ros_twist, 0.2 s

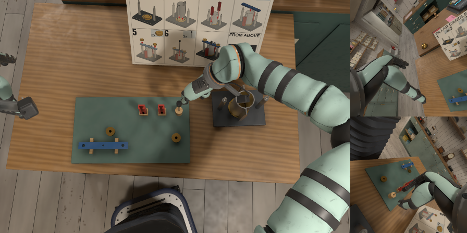R 428 -299 1028, 2 -4 -100, 4 100 -4, 21, tips 13 16 105, 13 63 106, 5 36 63. L 467 30 1350, 0 0 -100, -100 0 0, 81, tips 13 10 103, 18 -89 104, 3 -90 105. Base. Camera 226 -174 1829, 21 -7 -98, -32 -95 0

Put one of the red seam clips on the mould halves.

right_twist: {linear: {x: 0.096, y: 0.271, z: -0.014}, angular: {x: 0.06, y: 0.04, z: -0.53}}
right_gripper: {position: 0.019}
right_thumb: {thumb_x: 0.000, thumb_y: -0.014, thumb_z: -0.002}
right_index: {index_x: 0.000, index_y: -0.016, index_z: -0.002}
right_middle: {middle_x: 0.000, middle_y: 0.000, middle_z: -0.005}
left_twist: {linear: {x: 0.002, y: 0.001, z: -0.001}, angular: {x: 0.00, y: 0.00, z: 0.00}}
left_gripper: {position: 0.081}
left_thumb: {thumb_x: 0.000, thumb_y: 0.000, thumb_z: 0.000}
left_index: {index_x: 0.000, index_y: 0.000, index_z: 0.000}
left_middle: {middle_x: 0.000, middle_y: 0.000, middle_z: 0.000}
cmd_vel: {linear: {x: 0.000, y: 0.000}, angular: {z: 0.00}}
